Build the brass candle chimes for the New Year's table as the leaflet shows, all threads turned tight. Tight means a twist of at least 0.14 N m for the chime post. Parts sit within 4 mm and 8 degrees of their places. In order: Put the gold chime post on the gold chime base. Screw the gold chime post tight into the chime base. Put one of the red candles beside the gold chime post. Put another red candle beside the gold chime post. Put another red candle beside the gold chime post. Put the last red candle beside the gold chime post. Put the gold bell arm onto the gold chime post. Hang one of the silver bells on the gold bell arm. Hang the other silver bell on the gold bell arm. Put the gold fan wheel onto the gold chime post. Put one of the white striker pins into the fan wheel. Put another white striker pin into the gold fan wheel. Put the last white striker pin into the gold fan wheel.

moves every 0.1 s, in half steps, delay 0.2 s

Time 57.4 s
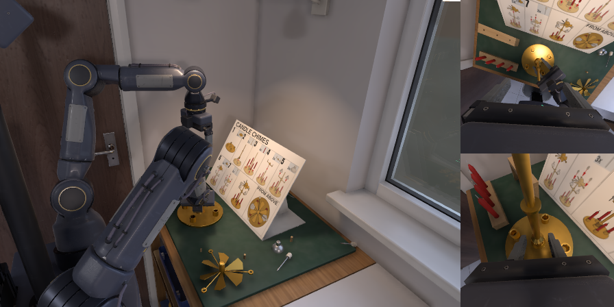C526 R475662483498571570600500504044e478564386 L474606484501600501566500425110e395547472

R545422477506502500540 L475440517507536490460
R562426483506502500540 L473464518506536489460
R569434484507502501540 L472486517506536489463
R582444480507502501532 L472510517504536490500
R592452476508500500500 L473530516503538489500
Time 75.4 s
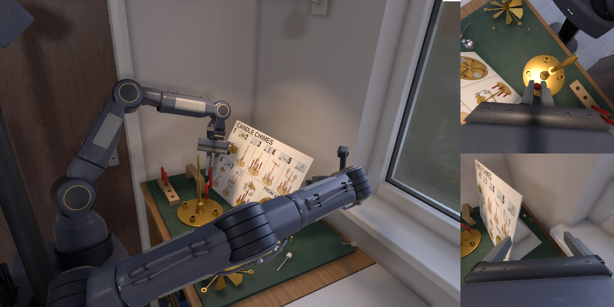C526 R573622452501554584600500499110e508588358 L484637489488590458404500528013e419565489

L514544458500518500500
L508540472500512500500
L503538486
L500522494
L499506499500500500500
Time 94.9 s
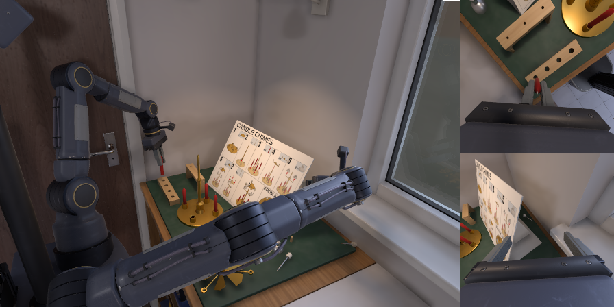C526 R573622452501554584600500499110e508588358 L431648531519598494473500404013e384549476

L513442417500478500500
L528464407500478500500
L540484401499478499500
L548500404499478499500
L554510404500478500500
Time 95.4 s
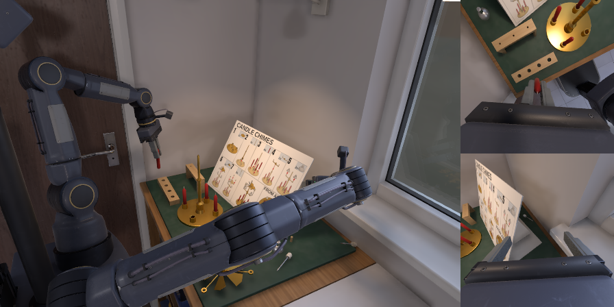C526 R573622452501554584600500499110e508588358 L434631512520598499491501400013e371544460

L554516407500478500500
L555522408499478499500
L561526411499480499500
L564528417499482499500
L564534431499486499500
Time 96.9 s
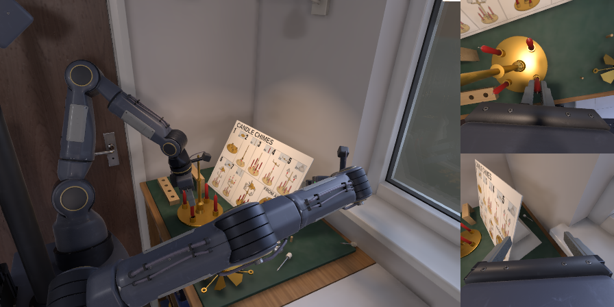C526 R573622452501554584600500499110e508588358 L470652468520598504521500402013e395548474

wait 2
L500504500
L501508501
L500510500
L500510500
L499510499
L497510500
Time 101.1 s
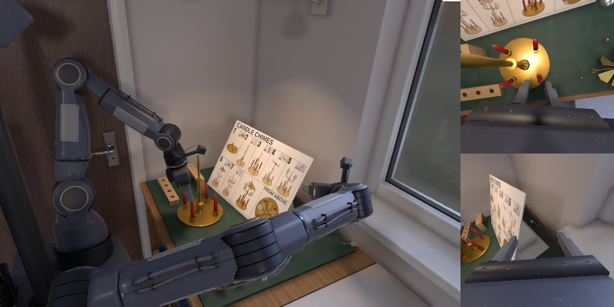C526 R570625453492540591599510504077e511594354 L467645471525597507525500403032e388546471

R477516500528490525500 L465468555510480470500
R477518500527490527500 L469470565511480472500
R479518501527490527500 L475470574513480470500
R480518500527490527500 L486470585516480470500
R479516499524490527500 L501472592516480473500
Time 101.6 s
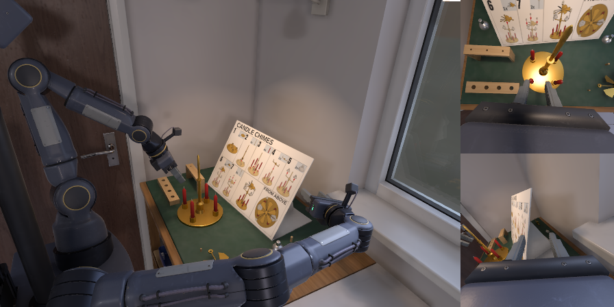C526 R565630453477511597593530519050e515609351 L458636485547585522542500409032e367544458

R480516500521490527500 L531476588513482479500
R482514501520492525500 L554480573511486483500
R483508511514494520500 L557486551507490487500
R484502516508496511500 L542490528504494493500
R487496513504496504500 L523492511
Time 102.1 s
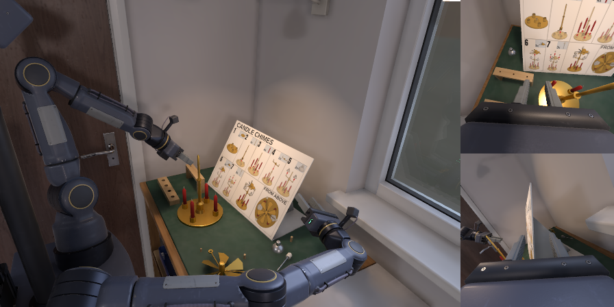C526 R561634453470487594583545533050e517624352 L464631506558572538555500416032e370544458

hold
R499498499500500500500
hold
hold
hold
R490496510501498501490
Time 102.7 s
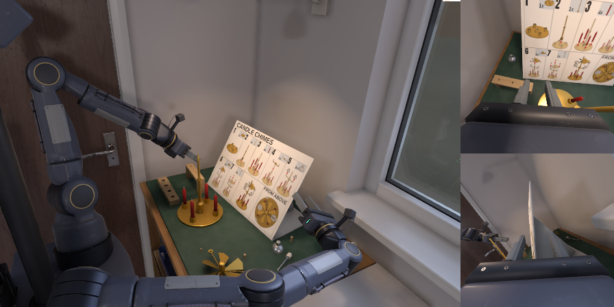C526 R559635456469481593580548536050e517627355 L470629509559569541557500418032e374544463

R483492520503496503500
R477492528503494503500
R477492531503492503500
R477492531504492501500
R476490533504492501500
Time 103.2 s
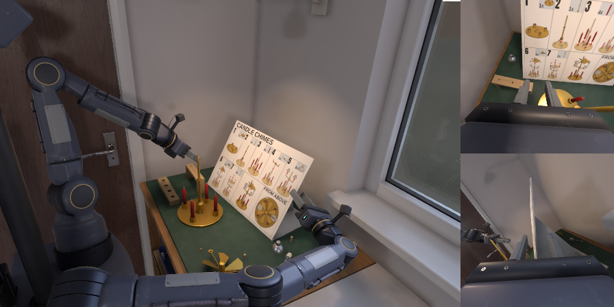C526 R556634460467480592578549539040e516627358 L470629509559570541557500418032e374544463

R477490531503492503500
R477490531503492503500
R479492530503494503500
R482494524503494503500
R489494511
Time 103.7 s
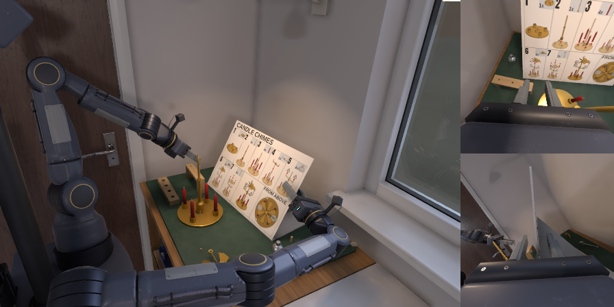C526 R550632469460476588573550547040e514629369 L470630509559570541557500418032e374544463

hold
hold
R500498497500500500460
R499498499
hold
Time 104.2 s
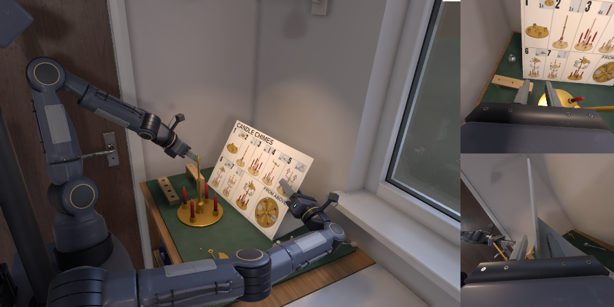C526 R549631472458475587572550549040e513630373 L470630509559570541557500418032e374544463

hold
hold
hold
hold
hold
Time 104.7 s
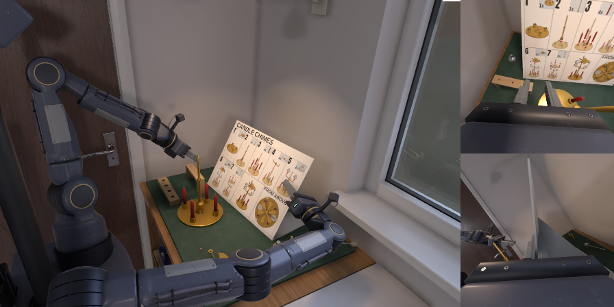C526 R549631472458475587572550549003e513631373 L470630509559570541557500418032e374544463

R496490501499500499500
R493480504496500499500
R490470507493500496500
R489464508493500496500
R490462510493500496500
R489460511493500496500
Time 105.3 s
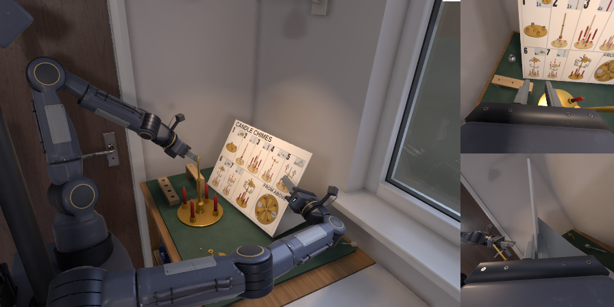C526 R548628473458478588572550547003e513627372 L470630510559570541557500418032e374544463

R489466508496500496500
R492474506
R496484501
hold
hold
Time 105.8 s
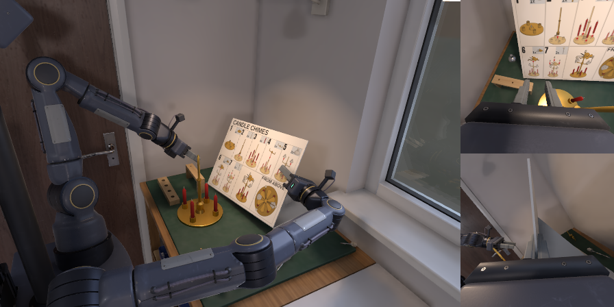C526 R546620476457486589575550544003e513618371 L470630510559570541557500418032e374544463

hold
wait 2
R499490487
R501486476500502500500
R506480463499504499500
R504480459499504499500
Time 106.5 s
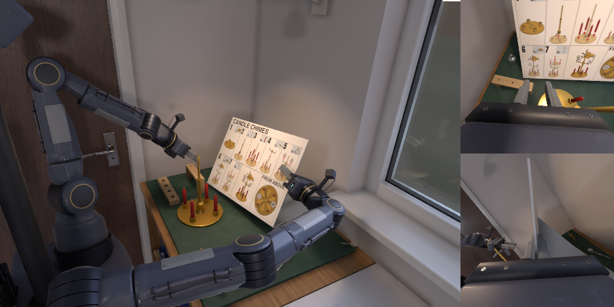C526 R546618475457486589575550544003e513618371 L470630510559570541557500418032e374544462

R507476450499504499500
R508474446497504497500
R511476441496506499500
R513478436497506500500
R517480429499506499500
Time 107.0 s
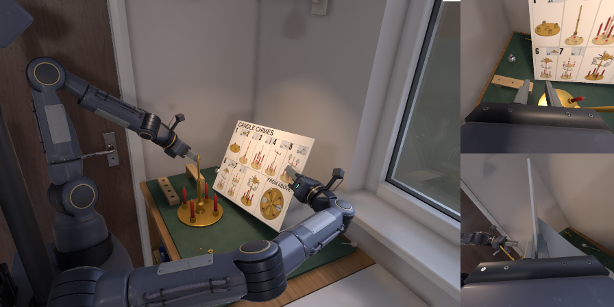C526 R548613463461492592578549538003e515610357 L470630509559570541557500418032e374544463

R518484428499506499500 L500500500
R521486425500506500500 L513504507500504500500
R520488424500504500500 L530510516500508500500
R521488425501504499500 L552516527500512500500
R523488426501506499500 L571522534500518500500
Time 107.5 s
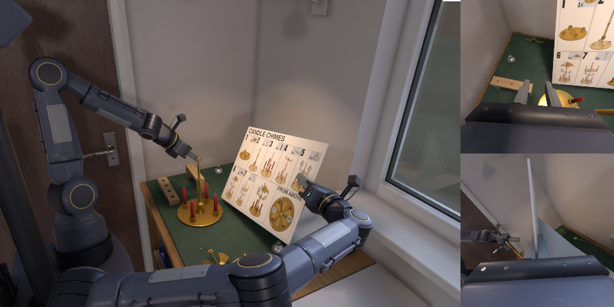C526 R553610446466496594581549532003e514602341 L471630510559570540556500417032e375545464

R523490429500506500500 L585528537500522500500
R520492432500504500500 L589530532500522500500
R518492436501504501500 L592530527500524500500
R518492442503504500500 L592528521500524500500
R516494448 L596528517500524500500e554580585
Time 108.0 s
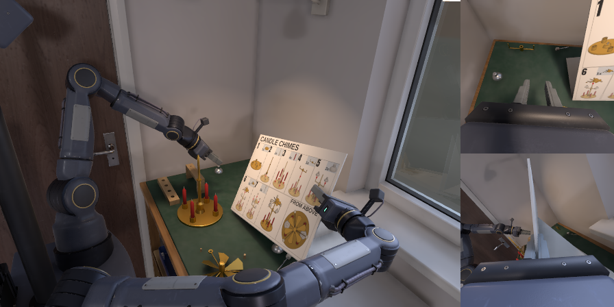C526 R560608425470499595583549527003e511599329 L493638519565570528540500408032e389552482

R513496456503502500500 L598528510500522500500e557586576
R511496463 L596530506500522500500
R507496470 L598530501501524499500
R503498483 L596528497501524499500
L598526496500522500500
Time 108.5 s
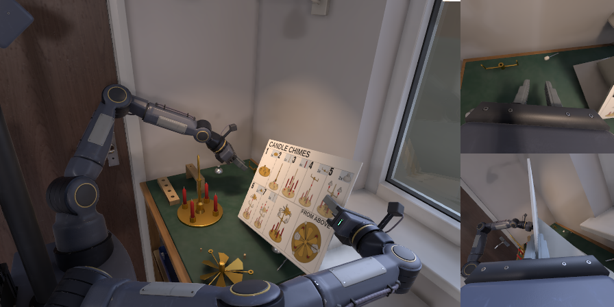C526 R564608413472499596584549525003e510599324 L519646523569571513519500402032e404573503

L600528496500522500500
R497496500 L598528496501522499500
L592528496501522499500
L582526497500520500500
L558530496500514500500
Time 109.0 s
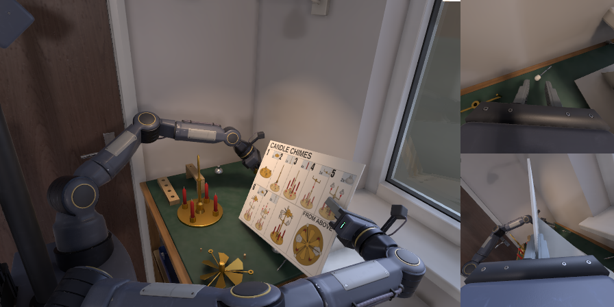C526 R565608412472499596584549525003e510600323 L543654522570571500500500400032e425599508

R497496500501502501500 L528528497501506499500
L507514501501502499500
hold
hold
hold
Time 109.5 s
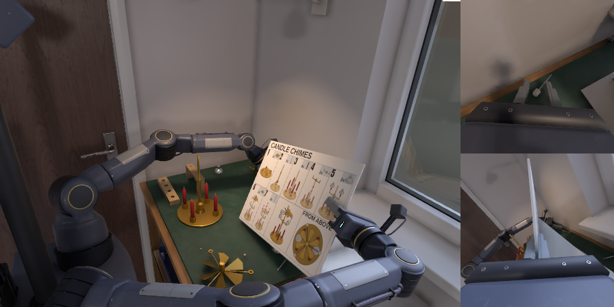C526 R564608412473499596584549524003e509599323 L556661522570571492489500401032e441613502

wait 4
L497496500
hold
hold
hold
L496510499500498500500
L493524499
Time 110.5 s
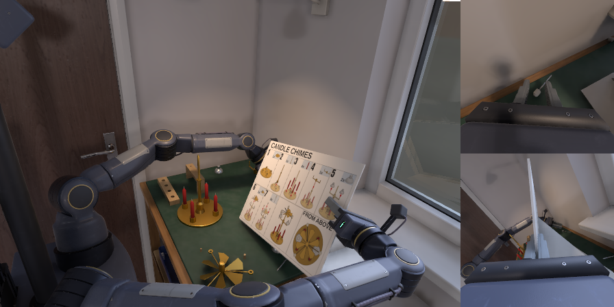C526 R565608412473499596584549524003e509599323 L556661522570571492489500401032e441613502

R496496501 L493534499501498499500
L494534500501498499500
L496530499500498500500
L499524499
L499514499
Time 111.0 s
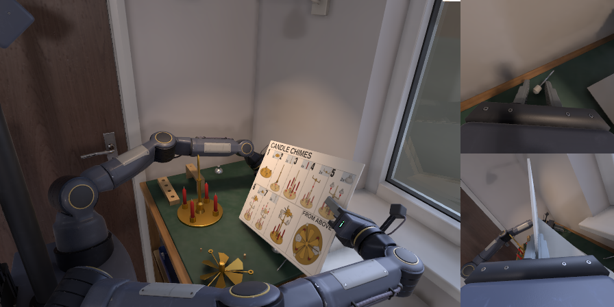C526 R564608412473499596584549524003e509599323 L556667521570571493490500400032e440615503

hold
hold
L496496499500500500477
hold
hold
hold
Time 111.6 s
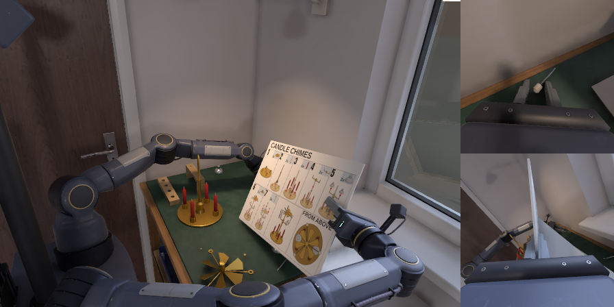C526 R564608412473499596584549524003e509599323 L556671521570571494491500400032e440617503

hold
hold
hold
hold
L497480500
L496460501
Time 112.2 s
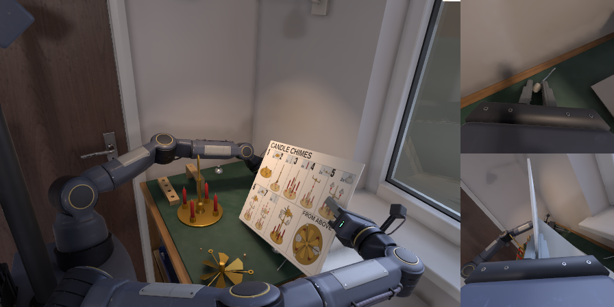C526 R564608412473499596584549524003e509599323 L556671521570571494491500400019e440617503

L487440507500496500500e487474504
L473432518500490500500
L449440540500480500500
L426450557500470500500
L415458562499466499500
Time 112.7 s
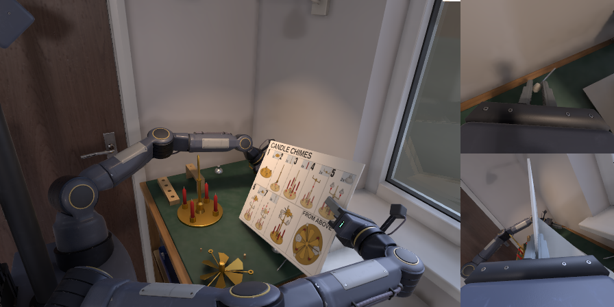C526 R565608412473499596584549524003e509599323 L554662523570571495493500400019e437610505

L411460564499466499500
L411466558500466500500
R499496499 L407470554500464500500
L401476545500462500500
L400482538500462500500e452428472
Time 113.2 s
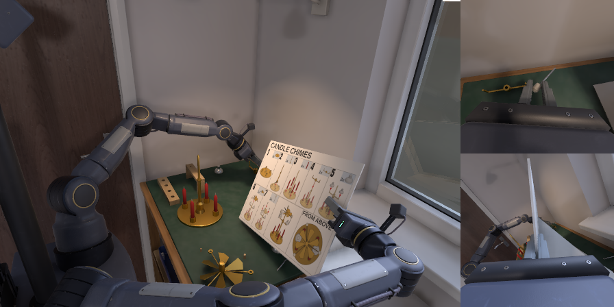C526 R564608412473499596584549524003e509599323 L535650538569571514521500402019e418591509

L402486533500464500500
L401490528499464501500
L400494524499462501500
L398496523500462500500
L397498521500462500500
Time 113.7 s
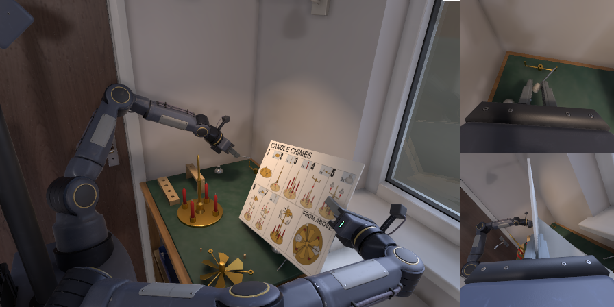C526 R564608412473499596584549524003e509599323 L506645549559571539555500417019e405570500

L397498518500462500500
L395500517500462500500e483468466
L395500517499462501500
L394504516499460501500
L393508509500460500500
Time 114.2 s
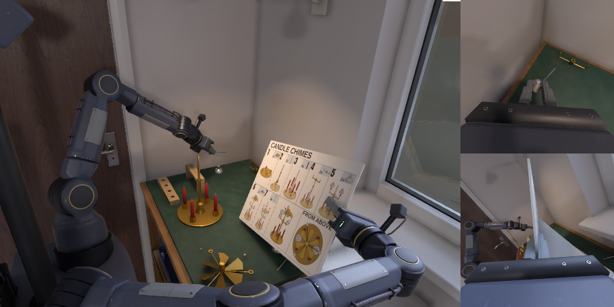C526 R565608412473499596584549524003e509599323 L479644555543571557580500440019e400557488

L395514497500464500500
L397524487500466500500
L417540468500472500500
L445552448500482500500
L467558442500490500500
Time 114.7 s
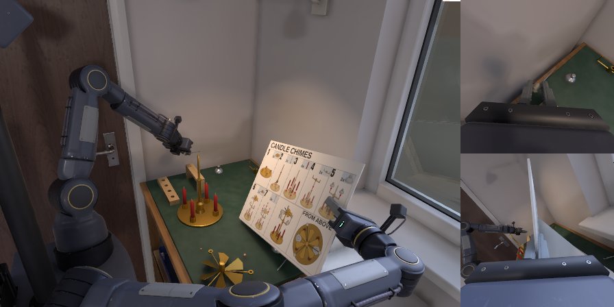C526 R565608412473499596584549524003e509599323 L454647556523571567594500467019e394552481

L479560448
L490552467499498499500
L496540487
L496524496
hold
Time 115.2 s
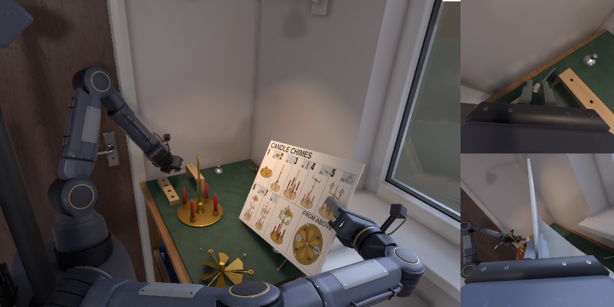C526 R565608412473499596584549524003e509599323 L443661544515571569598500479019e396554485

L499498499
hold
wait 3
L499500501
hold
hold
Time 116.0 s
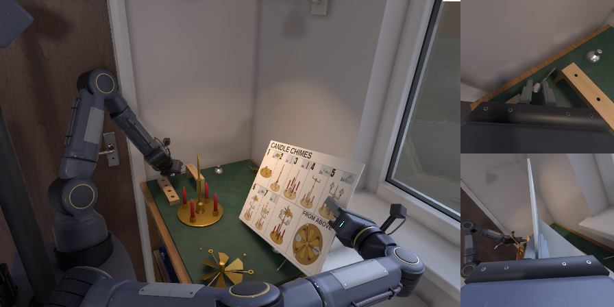C526 R565608412473499596584549524003e509599323 L443665543515571569598500479019e397556487

hold
L499508499
L499518499
L499520499
L499516499
L499512499
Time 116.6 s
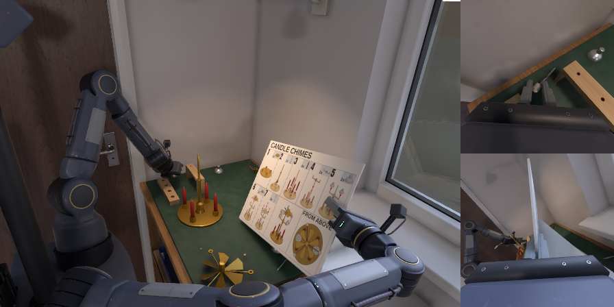C526 R564608412473499596584549524003e509599323 L443667543515571569598500479019e399557488

L497510500
L497504500
hold
hold
L499498499500500500513
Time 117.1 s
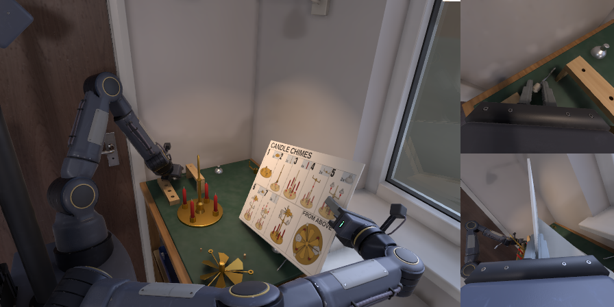C526 R565608412473499596584549524003e509599323 L443671544515571569598500479019e400559490

hold
hold
hold
L497500500
hold
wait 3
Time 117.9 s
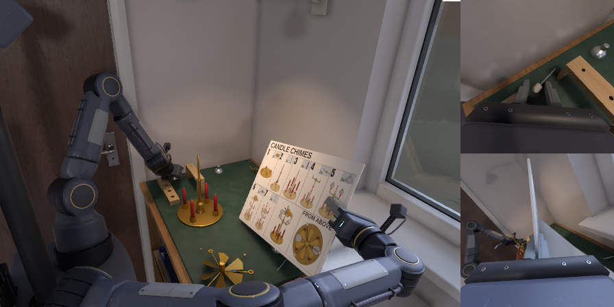C526 R565608412473499596584549524003e509599323 L443671543515571569598500479032e400559490

hold
hold
L499482499
L499464499
L501450499
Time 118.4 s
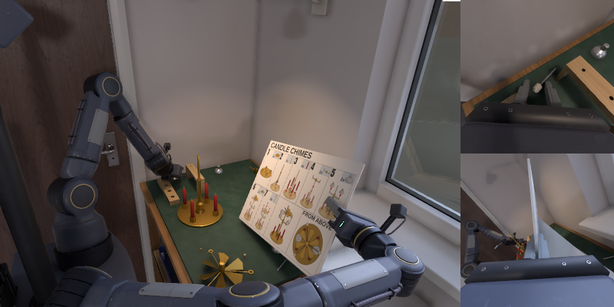C526 R565608412473499596584549524003e509599323 L443671543515571569598500479032e400559490

L503446497
L508446497
L514448494500500500506
L521442493
L527434490
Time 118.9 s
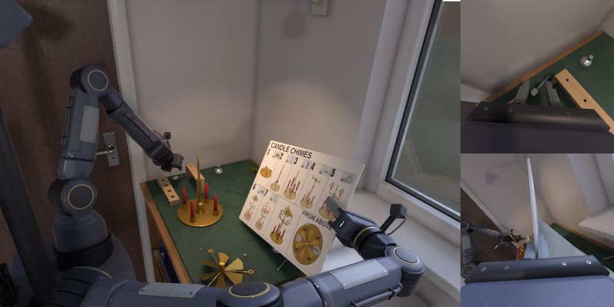C526 R564608412473499596584549524003e509599323 L444658543515571569598500479032e395553482

L537422489
L551416491500504500500
L572430499499514501500
L589452507497522500500
L602480517496528501500
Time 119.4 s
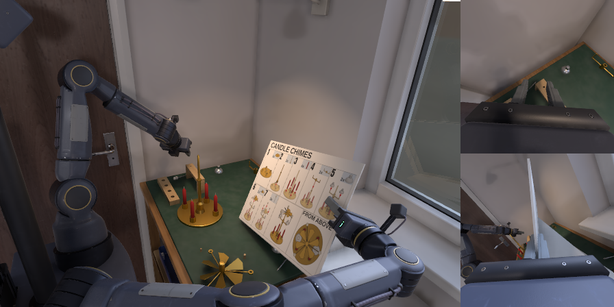C526 R564607412473499596584549524003e509599323 L455639541516571568597500477038e389548475

L606502521496532501500
L603518524496536501500
L602526525496538501500
L596532528497536503500e550554561
L599534528497536503500
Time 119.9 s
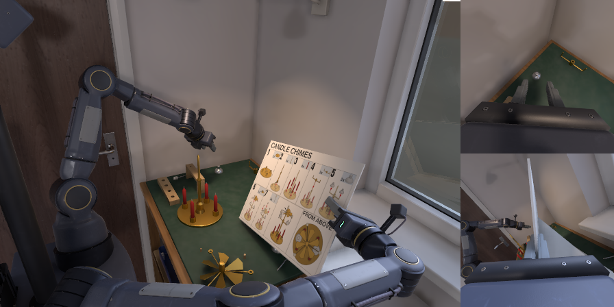C526 R565608412473499596584549524003e509599323 L482637546533575558587500451038e400553482

L599536528497536503500
L598536527497536503500
L595534527497536503500
L595534527497536503500
L591532525499534501500
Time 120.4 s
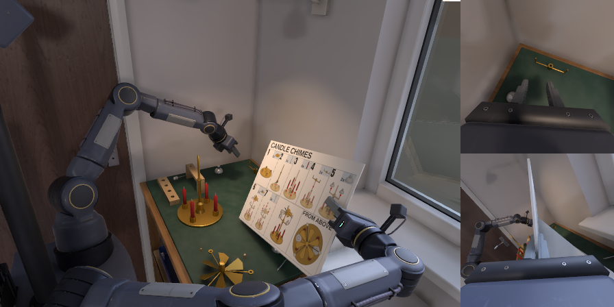C526 R565608412473499596584549524003e509599323 L510646553547578542566500425038e413570497

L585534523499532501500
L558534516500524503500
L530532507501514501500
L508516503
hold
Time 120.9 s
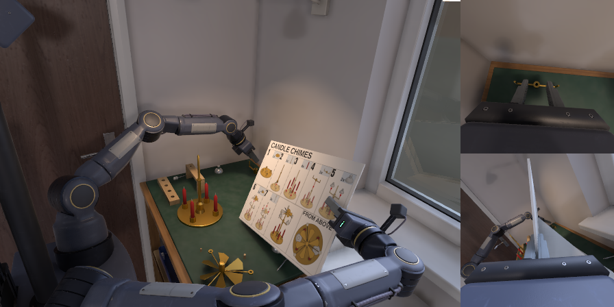C526 R565608412473499596584549524003e509599323 L529655558554580527545500411038e429597506

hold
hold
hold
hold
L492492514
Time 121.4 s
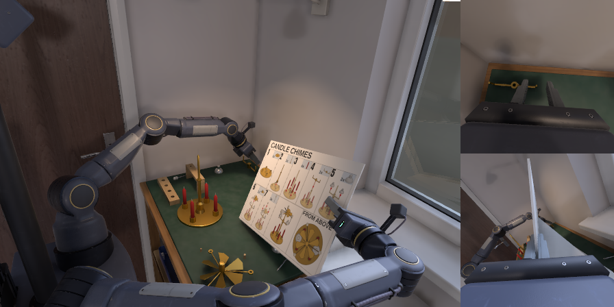C526 R565608412473499596584549524003e509599323 L531657559555579527544500410038e430599506

L486486528
L483496531
L487508524500498500500
L492508511
L496502501500500500500
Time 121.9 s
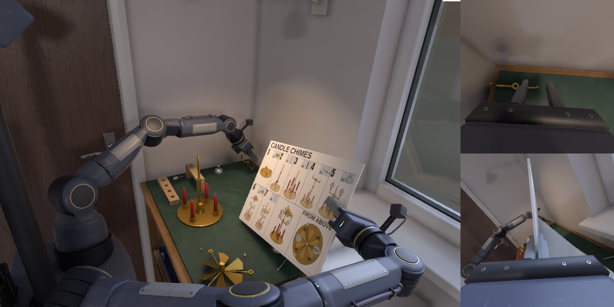C526 R565608412473499596584549524003e509599323 L529656564555579527544500410038e430601507

L497498500
hold
hold
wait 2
L497498497
hold
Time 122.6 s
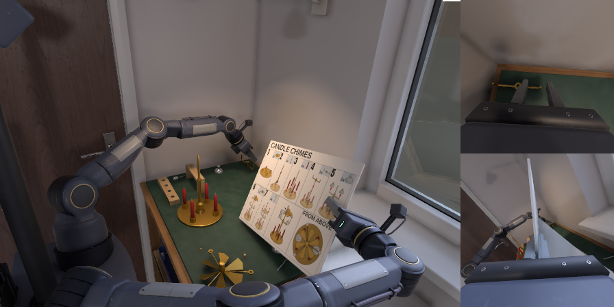C526 R565608412473499596584549524003e509599323 L528658565554580527544500410038e431603507

L497496497
hold
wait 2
L492496511
L484492524
L476488541
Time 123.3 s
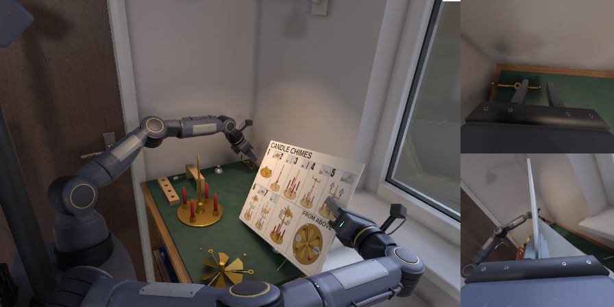C526 R565608412473499596584549524003e509599323 L528657565554580527544500410038e430602507

L472486548
L476498541
L486512520
L493512507
hold
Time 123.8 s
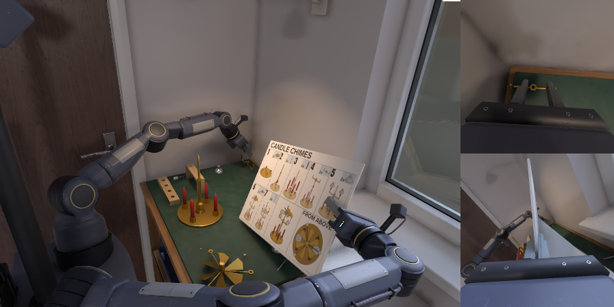C526 R565608412473499596584549524003e509599323 L524655574554580527544500410038e432608507

L497498497500498500500
hold
hold
hold
L496516496
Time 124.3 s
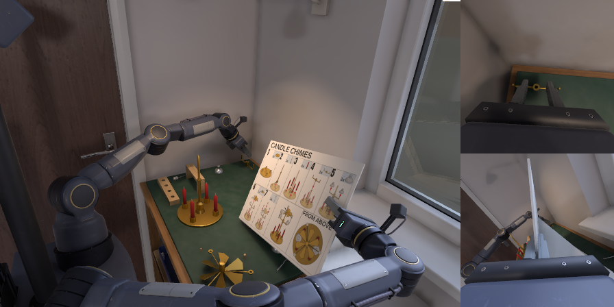C526 R565608412473499596584549524003e509599323 L523657576554580527545500411038e433610507

L496532496
L496542499
L497542497
L497538497
L497528497
